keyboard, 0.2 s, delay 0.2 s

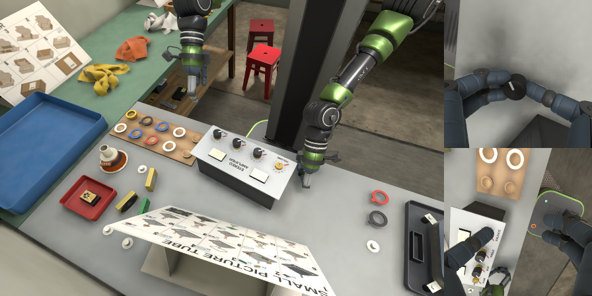R -90 477 556, 0 100 0, 13 0 99, 60, tips 0 -39 138, 12 38 139, -12 37 139. L 242 697 383, 1 100 5, -16 5 -99, 16, tips 0 16 127, 12 -17 130, -12 -18 130. Base. Camera 703, -3 81 58, 100 4 0

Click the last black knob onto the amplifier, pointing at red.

L> r37 x15
